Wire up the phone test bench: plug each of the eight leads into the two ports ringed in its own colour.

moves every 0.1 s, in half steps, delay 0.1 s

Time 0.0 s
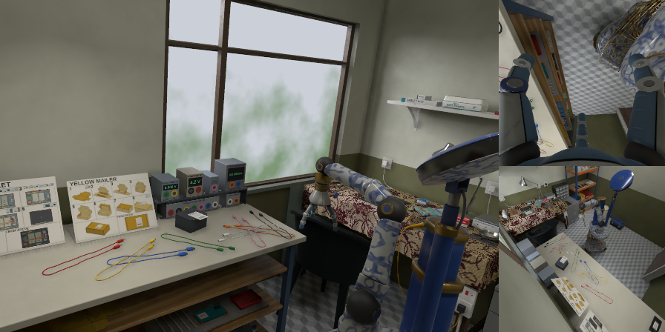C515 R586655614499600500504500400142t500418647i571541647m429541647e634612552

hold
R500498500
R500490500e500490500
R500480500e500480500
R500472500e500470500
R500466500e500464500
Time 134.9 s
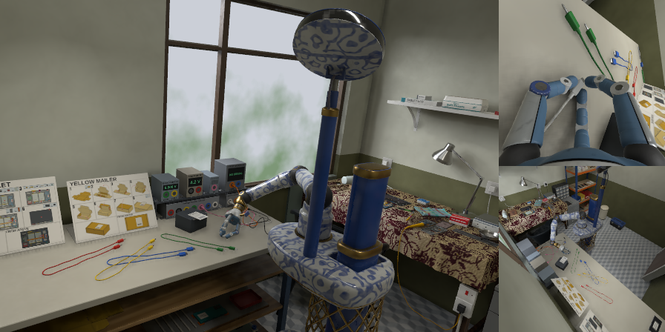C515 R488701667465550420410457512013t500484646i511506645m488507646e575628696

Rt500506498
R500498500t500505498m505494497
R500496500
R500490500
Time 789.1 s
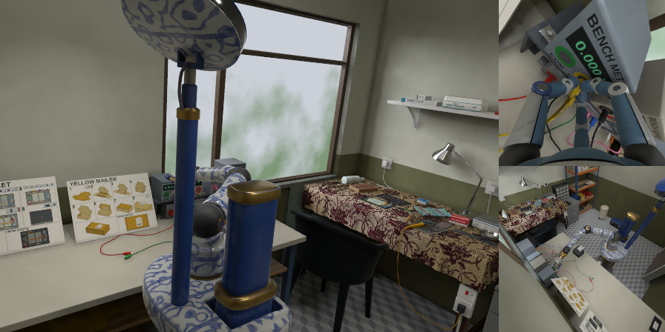C515 R421668708456563564555462575004t500487646i505503640m490505645e500612608

hold
R494504508t499527482i487493492m529478472
R493506510t499527482i488493492
Rt499526483
Rt500525484i482490485m530484475
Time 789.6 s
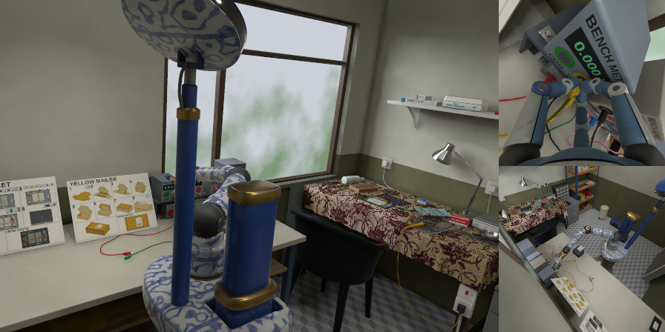C515 R421667709456563564555462575004t500486646i504502640m489505645e500613608

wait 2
R497506503t500517490i488493491m521488485
R501506499t500504498i497498498m505497497
R501506499t500499500i501500500m499500500
R503504497t500499500i501501501m498500500
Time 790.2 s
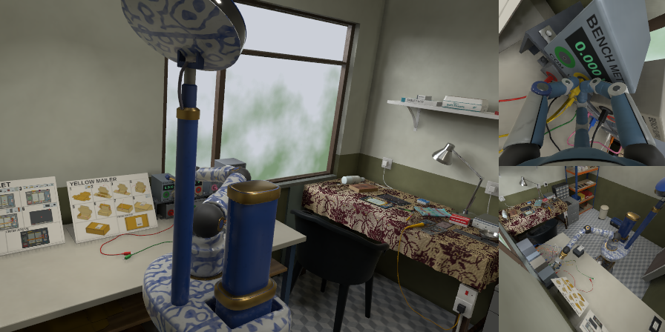C515 R421668708456563564555462575005t500486646i504502639m490506646e501612608

R507498490t500498500i502501501
R514492483t500501499i501500500m500498499
R518486479t500497499i503502500m497500499
R517482477t500493500i508505503m492504500
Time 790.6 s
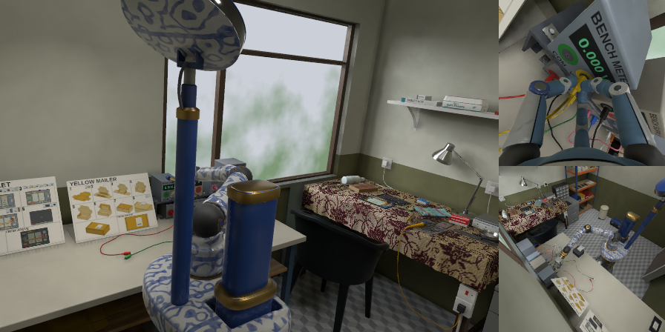C515 R423667707456563564555462575009t500483646i506503640m488507646e503610607

R521478470i511506505m492505501e534480483
R523474460500498500500t500499501i507504505m497502501
R524474453500496500500i504503504
R518474448500496500500i502501502m502500500
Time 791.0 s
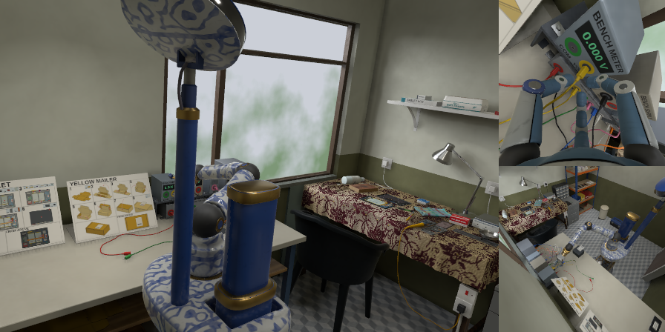C515 R427663700456563564554462575025t500478646i515508644m481510646e510605603

R514476435499492499500e544470467
R511478424499490499500i501500500
R508482426499490499500
R507486436499492499500i501501500
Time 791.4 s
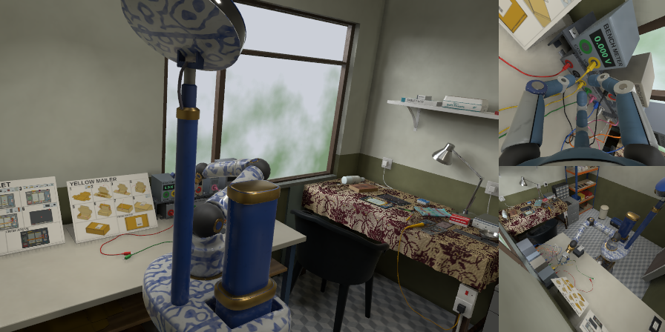C515 R431658686453563562550461577024t500480646i517509646m483510646e519598596

R504490453497492500500
R503492469e516492484
R501496484
hold
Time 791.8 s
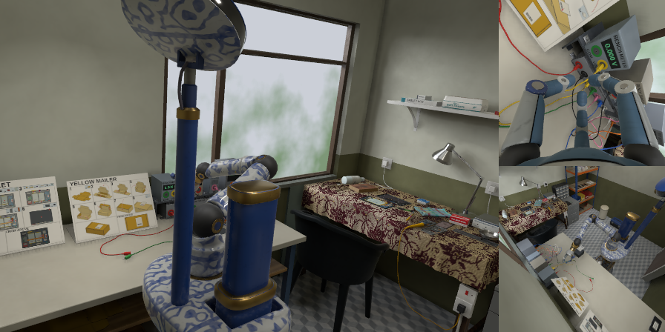C515 R432655676451564559546462580024t500480646i517510646m483510646e524594591

R499500499
hold
hold
R490500499501496499500
R470504496506490497500e482494510
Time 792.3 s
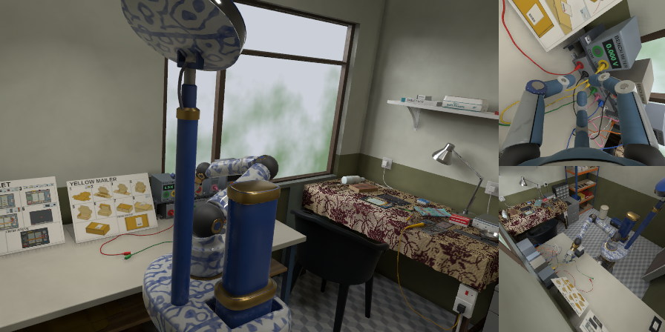C515 R432655675451564559546462580024t500480646i518510646m483510646e525594591

R442508490513482496500e465488518
R409512480518472493500e445482527
R381516463523460491500e425476533
R361522438524446490500e410470531
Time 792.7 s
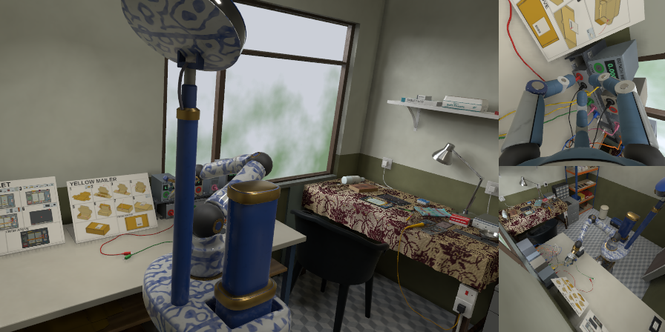C515 R420657673445561557534454582024t500480646i518510646m483510646e517591594

R350530407523434489500e394468527
R350540376520424483500e380464519
R363552346517414477500e368458507
R394564326513408470500e366456493
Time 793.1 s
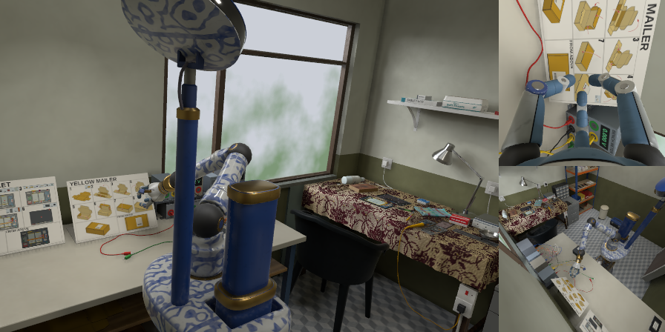C515 R392662657430558541497440580024t500480646i518510646m483510646e495585600

R438570325508410463500e367456478
R484574337508414452500e373456463
R520564364510422445500e385458453
R549552400513432442500e398462446
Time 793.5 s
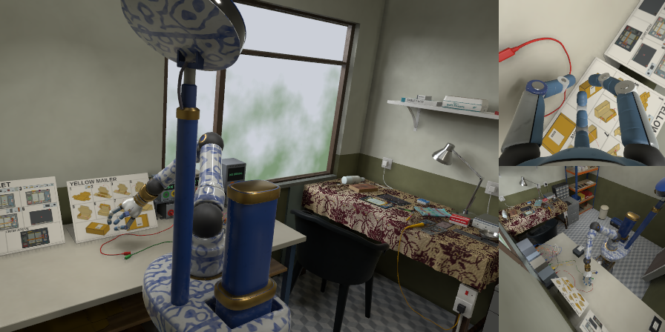C515 R372679615436577495430444546024t500480646i518510646m483510646e468576596

R564536436515442442500e414466442
R564518465517454446500e429472446
R557506489520466455500e446476452
R547498501518474465500
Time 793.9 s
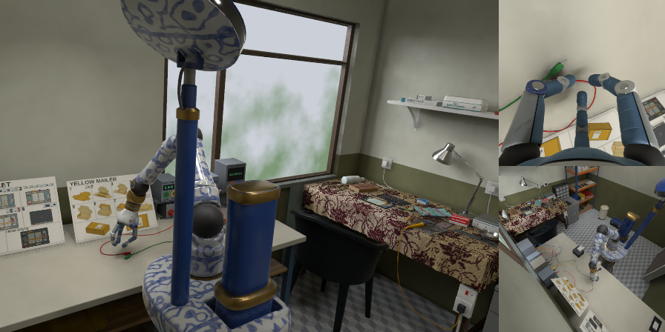C515 R383688600472595485404473507024t500480646i518510646m483510646e450569585

R530494504513484476500
R516494504506492486500
hold
R500500500501500499500
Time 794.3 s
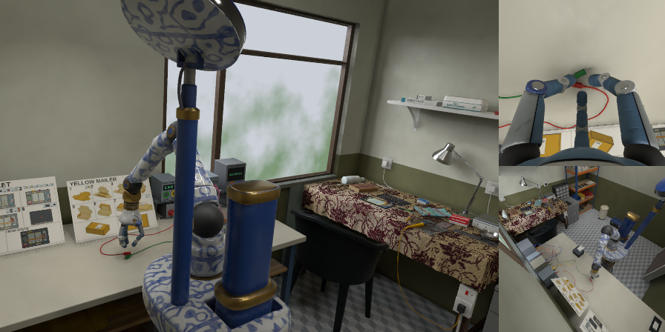C515 R393687600496600493401496489024t500480646i518510646m483510646e445566579

hold
hold
R500510503500504500500
R497522503500508500500
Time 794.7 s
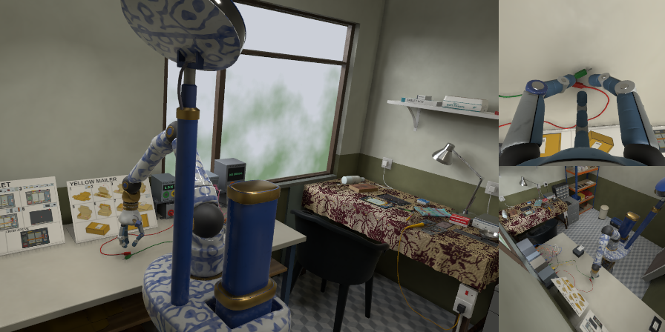C515 R393687600497600494401496489024t500480646i518510646m483510646e444566579

R496530501500510500500
R496530501500510500500
R499530501500512500500
R496530501500512500500
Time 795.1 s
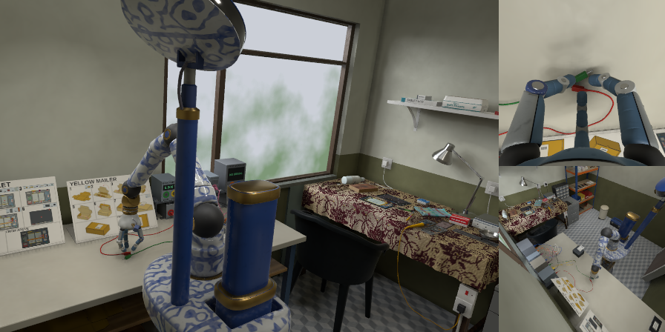C515 R392692600497600494400496494024t500480646i518510646m483510646e441569580

R496528501500508500500
R499524501500506500500
R500518500
R500512500
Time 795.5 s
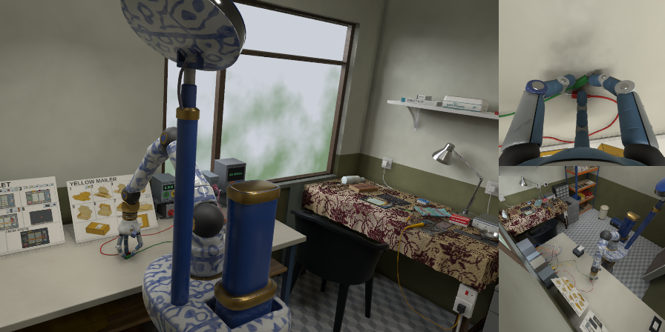C515 R391699600497600494400497502024t500480646i518510646m483510646e438573582

R500512500
R500512500m498500501
Rm497501502
Rm496501502
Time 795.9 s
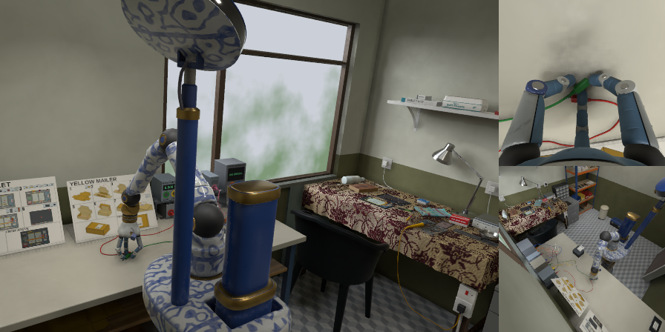C515 R391701600496600494400496503023t500480646i518511646m486509645e437574583

R501506501i499499501m496502502
hold
hold
Ri500500501m500500501
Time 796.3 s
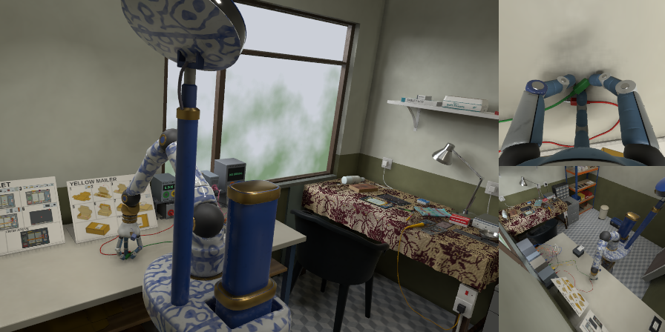C515 R391701600496600494400496503025t500480646i518511646m482510647e437575583

Ri499500500m501499500
Rt500504499i495497498m506497497
Rt500506498i492496497m508496496
Rt500505498
hold
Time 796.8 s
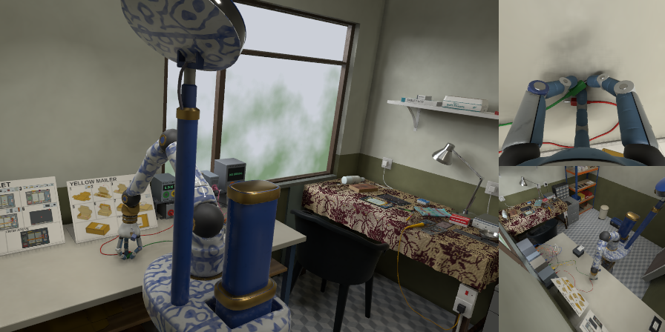C515 R391702600496600493400496503015t500484645i514508644m488507645e437575583

Rt500502499m503498499
hold
Ri499499500
Rt500502499
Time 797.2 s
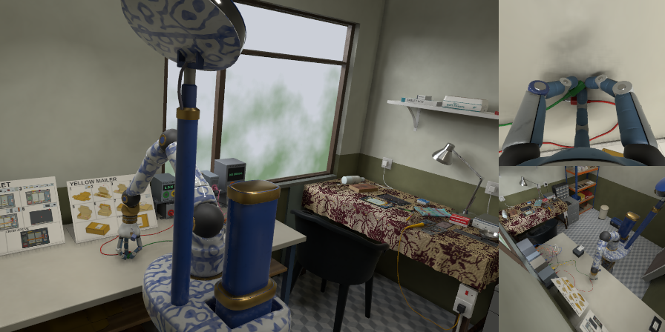C515 R391702600496600494400496503013t500484645i512507644m489507645e437575583

Rm503497498
R500500500
R500498500
R500492500t500502500i500500501m502498499
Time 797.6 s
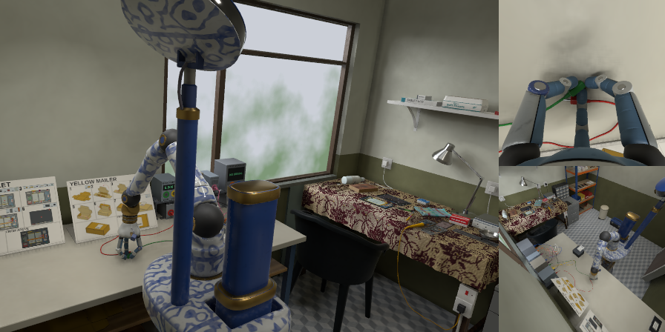C515 R391702600496600494400496503013t500484645i512507644m489507644e437575583

R500488500t500501500i502501501m500499500
R500482497500504500500
R499478493500510500500i500500501
R497482483501518499500i499500500m501498500
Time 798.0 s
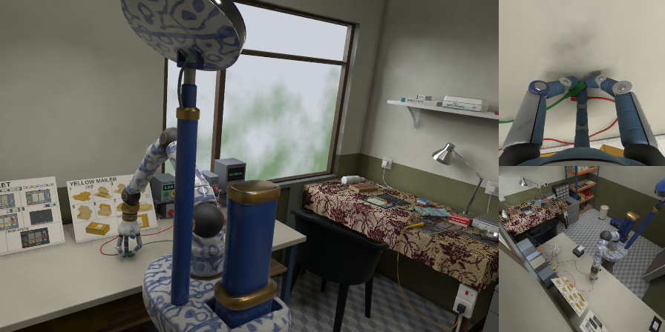C515 R391699600496600494400496505014t500484645i514508645m488507645e438573582

R496492476501526499500
R494498472500532500500
R496500470500534500500i499499500m502498499
R496500473500532500500
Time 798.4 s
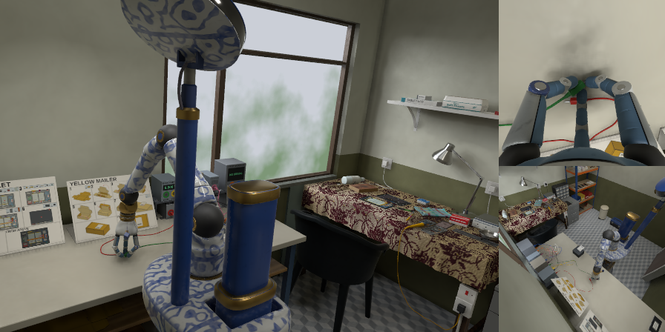C515 R390697595495600495403497525014t500484645i513508645m488507646e436570577

R494502477500524500500
R497510486500516500500t500502500
R499520493499508499500
R500522497499504501500m502498499
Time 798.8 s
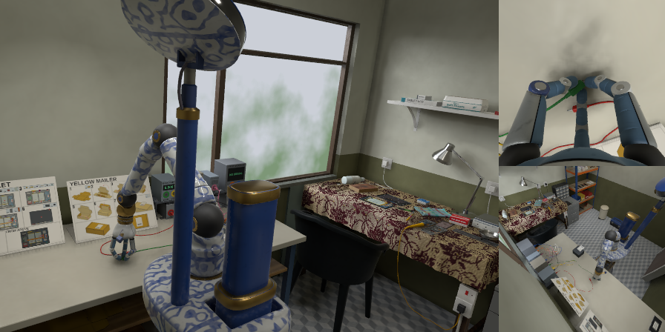C515 R389698591494600496408496539013t500484646i512507645m488507645e434569573

R500516500499500504500t500503499i499499500m503497499
R503508500493500510500
R504502501486500517500
R506500503482500524500t500503499
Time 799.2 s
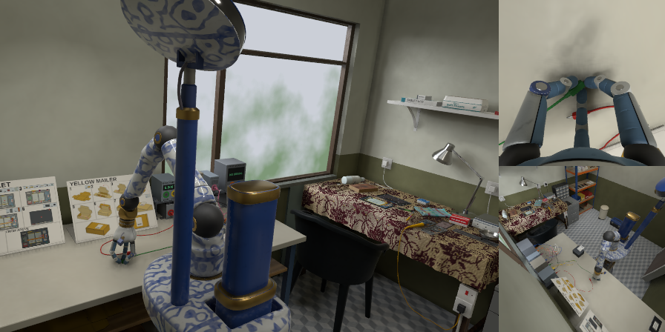C515 R389702590489599492409493541012t500484646i512507645m489506646e434571577

R504500501479500530500t500504499m504497498
R503498503476500533500i498499499m505496497
R503498503476500533500t500504499i497498499
R503498503477500534500i498499499
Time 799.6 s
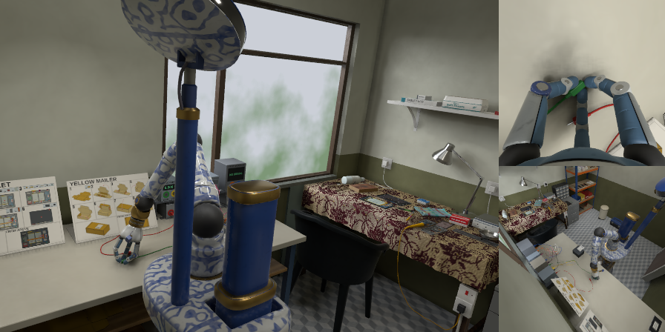C515 R390701591470592477412482543011t500485646i512506645m489507646e451576592

R503498503476500535500t500503499i499500500m503496498
R503500506475500534500t500502499i501501500m502497499
R503500506476500533500t500501499i501501501m501498499
R504500504477500534500i502501500
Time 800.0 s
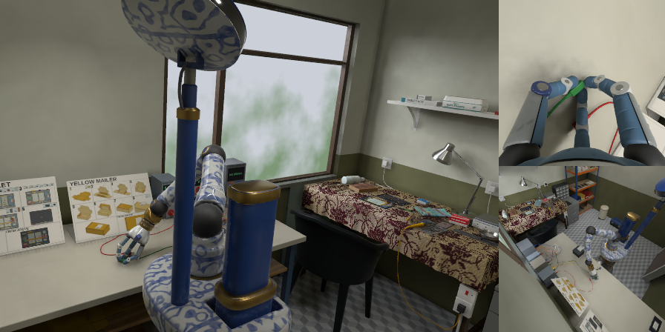C515 R390701591450578462417469547012t500485646i512507645m489507646e473591605

R504500504477502534500i501500500m500499499
R504500504476502533500t500502499i499500499m501498499
R503502503476500533500t500504499i497498499m503496498
R503502503483500525500t500503499i498499499
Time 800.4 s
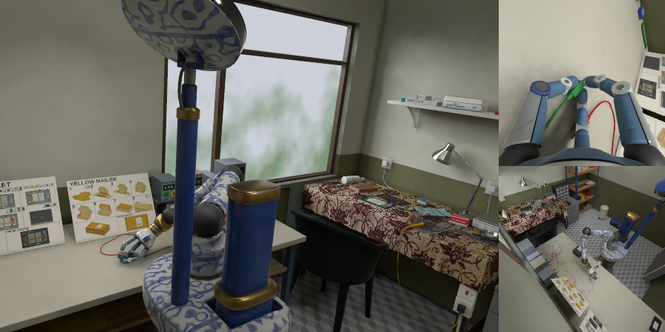C515 R391701592433557451426459554013t500485646i512507645m489507646e492612610

Rm503497499
hold
hold
R500504500
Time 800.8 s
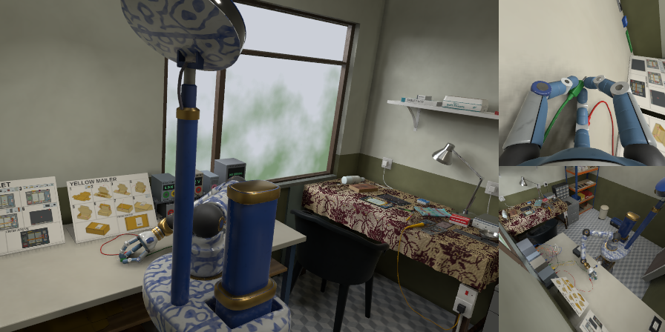C515 R391701592429548448430456556011t500485646i511506644m489507646e498622610

R499506499
hold
Rt500502500i501500501m502497499
R500496500i501501501m501497499
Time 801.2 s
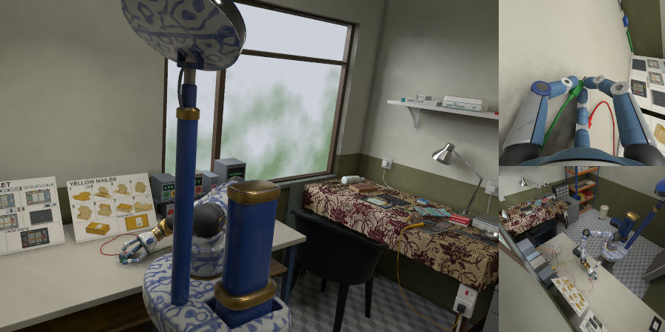C515 R391702592429548448429456556011t500485646i511506644m489507646e498623610

R500494500t500503499i499500500m503496498
Rt500505497i496498498m506494496
Rt500506497i495497498
Rt500507497i495497498m507493496
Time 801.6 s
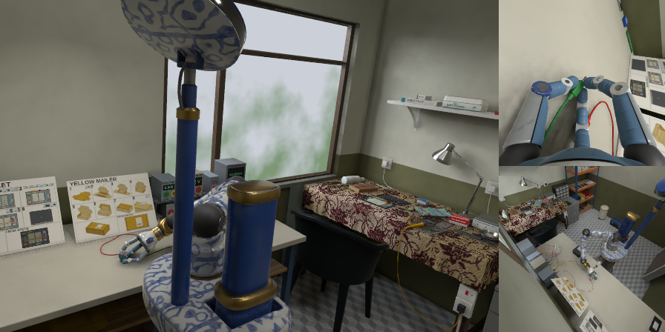C515 R391701592429548448429456556009t500485646i509506644m490507646e498622610

hold
R500496500
R500492500t500508497i497498498m508492495
R500488500t500509496i495497497m510491494
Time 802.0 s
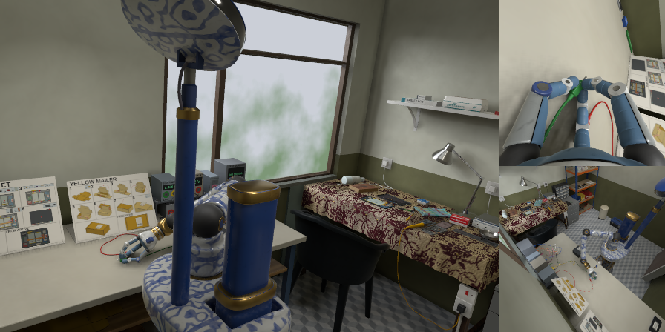C515 R391701592429548448429456556007t500486646i507504644m490507646e498622610

R501484499t500510495m510490493
R501480499
R500478500
R500478500
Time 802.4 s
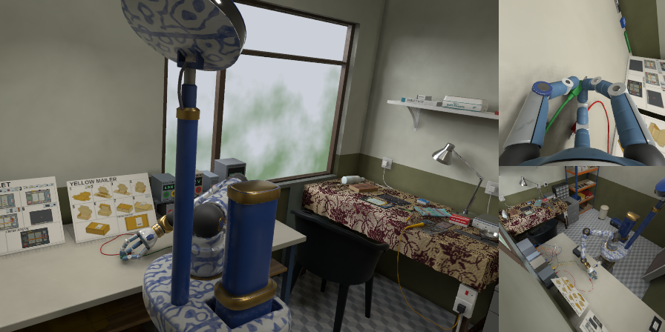C515 R391697592429548449430456556006t500486646i507504644m490507646e499619610

R500480500
R500486500
hold
hold
